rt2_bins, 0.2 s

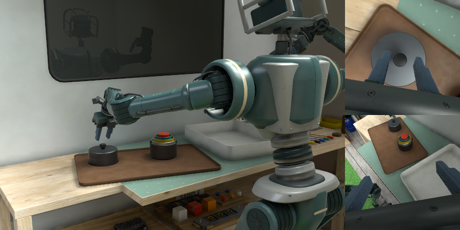R 302 -293 1272, 47 68 -57, 85 -53 7, 110. L 667 348 936, 46 6 -89, 12 -99 0, 41. Base. Camera -766 927 1338, 82 -53 -20, -55 -84 0

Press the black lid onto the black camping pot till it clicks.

0 128 128 128 128 128 128 0 128 129 113 128 128 128 161 128 128 128
